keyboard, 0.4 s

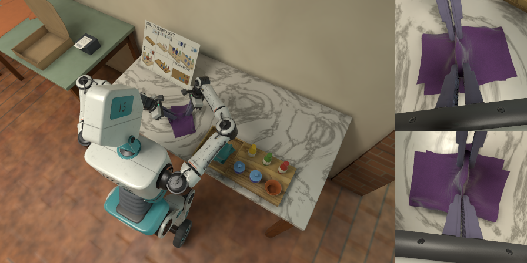R -133 1198 791, -38 92 -8, -22 0 98, 4. L -215 1198 772, 53 84 12, 22 1 -98, 10. Base. Camera 1246, -6 87 48, 100 6 0

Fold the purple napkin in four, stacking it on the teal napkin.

R> a1 r33 z2 L> d1 r32 w1 x5
